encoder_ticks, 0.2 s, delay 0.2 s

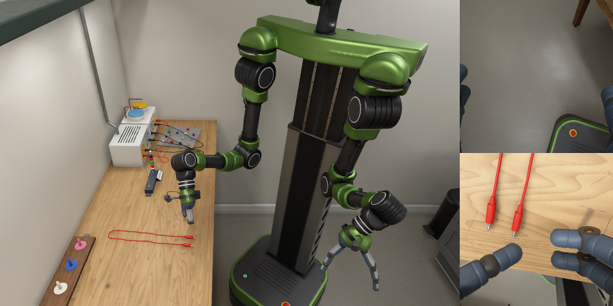R joints 10 -4 120 39 -91 124, 470 -213 68, 8 4 -100, -57 -82 -8, 24, tips 0 -21 130, 12 20 130, -12 20 130. L joints 43 -17 144 45 -113 70, 362 361 152, 47 25 -85, 22 -96 -16, 126, tips 0 75 145, 12 -74 147, -12 -74 147. Torso joints 665. Base. Camera 1005 406 961, -64 -51 -58, -64 77 3
2164,2005,3409,2488,1009,3454,24,0,-21,130,12,20,130,-12,20,130,2542,1850,3689,2564,760,2841,126,0,75,145,12,-74,147,-12,-74,147,665,0,0,2048

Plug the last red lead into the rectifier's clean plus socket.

2105,2074,3311,2440,1017,3611,24,0,-21,130,12,20,130,-12,20,130,2544,1849,3690,2565,759,2840,126,0,75,145,12,-74,147,-12,-74,147,665,0,0,2048
